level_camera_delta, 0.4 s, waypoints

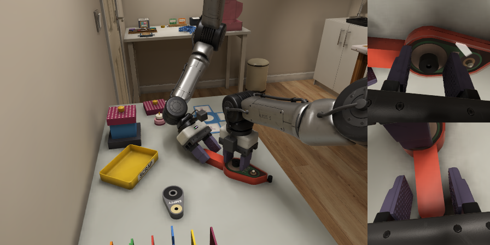R 65 490 677, 62 60 -51, -64 0 -77, 50. L 137 479 624, 0 100 0, 71 0 -70, 44. Base. Camera 519, -2 49 87, 100 3 0

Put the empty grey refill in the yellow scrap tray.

R499477499500501500500 L500475499505500513500 B500500500
